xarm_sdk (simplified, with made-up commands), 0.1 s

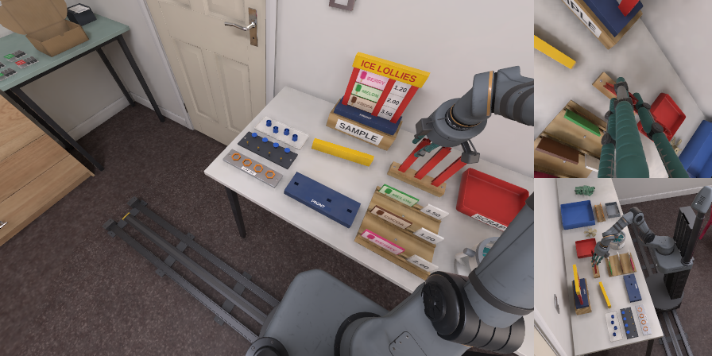R 639 46 149, 42 0 -91, 91 0 42, 36. Base. Camera -1 206 670, 46 29 -84, 54 -84 0
arm.set_servo_cartesian([639.3, 45.7, 148.9, 155.0, 0.0, 90.2])
arm.set_gripper_position(236)
base.move(0.0, 0.0, 0.0)

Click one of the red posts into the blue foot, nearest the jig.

arm.set_servo_cartesian([638.9, 46.6, 148.8, 155.0, 0.0, 90.2])
arm.set_gripper_position(0)
base.move(0.0, -0.2, 0.0)
